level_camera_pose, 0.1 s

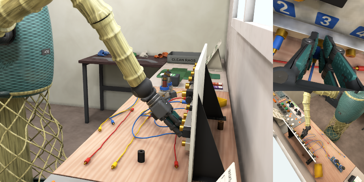R 182 446 1028, 69 70 -19, -26 0 -96, 13. Camera 527, 0 27 96, 100 0 0
R546612507569570481474500404013

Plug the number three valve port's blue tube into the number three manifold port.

R545611507570569481474500404000
